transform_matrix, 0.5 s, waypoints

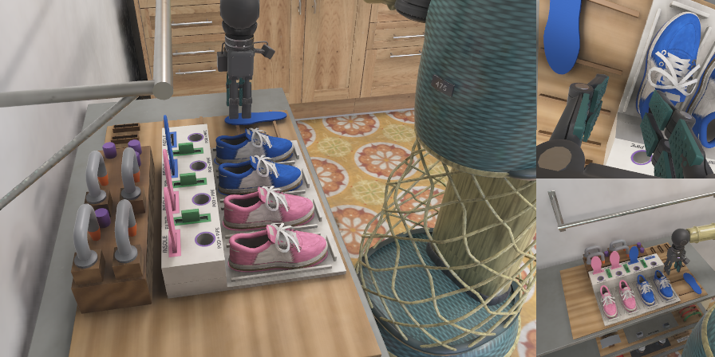R 555 -280 134, 6 0 -100, 32 95 2, 52. Base. Camera 971 645 721, -37 -69 -63, -88 47 0
matrix: -0.944 0.324 0.063 0.555 0.324 0.946 0.004 -0.280 -0.058 0.024 -0.998 0.134; gripper: 0.052
base: 0.000 0.000 0.000

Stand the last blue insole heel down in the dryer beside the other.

matrix: -0.820 0.327 -0.470 0.455 0.275 0.945 0.178 -0.352 0.503 0.017 -0.864 0.082
